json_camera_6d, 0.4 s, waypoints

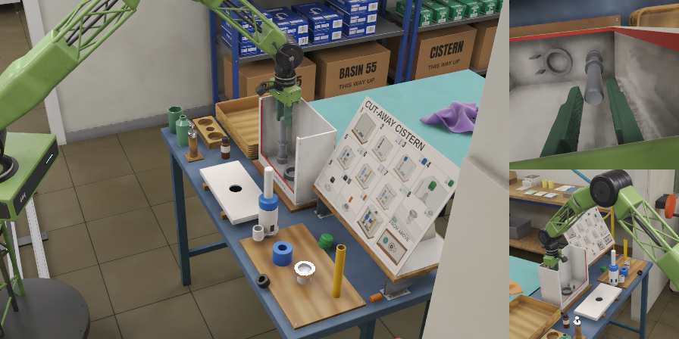R 93 -149 1939, 0 83 56, -53 -47 70, 31. Base. Camera 1908, 0 -83 -56
{"arm": {"position": [0.093, -0.149, 1.939], "rotation": [-0.846, 0.296, -0.443, -0.533, -0.470, 0.704], "gripper": 0.031}, "base": [0.000, 0.000, 0.000]}

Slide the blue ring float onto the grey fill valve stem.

{"arm": {"position": [0.093, -0.159, 1.931], "rotation": [-0.849, 0.292, -0.440, -0.528, -0.473, 0.705], "gripper": 0.031}, "base": [0.000, 0.000, 0.000]}
